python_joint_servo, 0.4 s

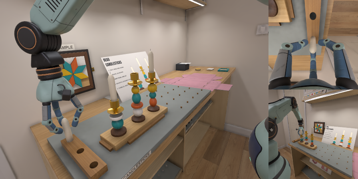R joints -32 47 74 -4 53 -26, 504 325 898, -1 0 -100, 50 87 0, 33, tips 0 -25 147, 21 12 146, -21 12 146. Torso joints 287. Base. Camera 87 421 1109, 68 -67 -31, -72 -69 -9
arm.servo_j([-0.556, 0.819, 1.295, -0.076, 0.931, -0.451])
arm.gripper.move(0.033)
arm.move_thumb(0.000, -0.025, 0.147)
arm.move_index(0.021, 0.012, 0.146)
arm.move_middle(-0.021, 0.012, 0.146)
torso.move(0.287)
base.move(0.000, 0.000, 0.000)

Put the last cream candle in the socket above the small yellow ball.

arm.servo_j([-0.553, 0.855, 1.297, -0.078, 0.890, -0.450])
arm.gripper.move(0.018)
arm.move_thumb(0.000, -0.016, 0.147)
arm.move_index(0.015, 0.009, 0.146)
arm.move_middle(-0.015, 0.009, 0.147)
